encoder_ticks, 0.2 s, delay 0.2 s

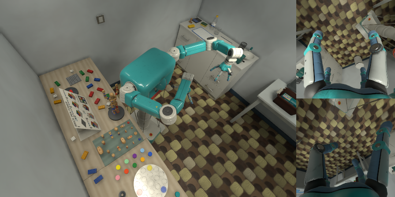R joints 102 21 -65 106 98 -89 31, 307 60 401, 8 13 -99, 24 96 15, 53, tips 0 -33 123, 92 0 112, 0 33 123, -92 0 112. L joints 86 75 -52 96 -74 114 -46, 432 351 495, 0 0 -100, -1 -100 0, 126, tips 0 73 123, 73 0 123, 0 -73 123, -73 0 123. Torso joints 549. Base. Camera 458 -641 1321, -30 45 -84, 76 64 7
3206,2291,1313,3251,3158,1037,2399,53,0,-33,123,92,0,112,0,33,123,-92,0,112,3031,2902,1461,3136,1210,3342,1529,126,0,73,123,73,0,123,0,-73,123,-73,0,123,549,0,0,2048

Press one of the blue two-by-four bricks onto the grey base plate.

3179,2275,1351,3252,3134,993,2412,53,0,-34,123,97,0,108,0,33,123,-97,0,108,3030,2897,1474,3131,1207,3351,1528,126,0,73,123,73,0,123,0,-73,123,-73,0,123,505,2,0,2043
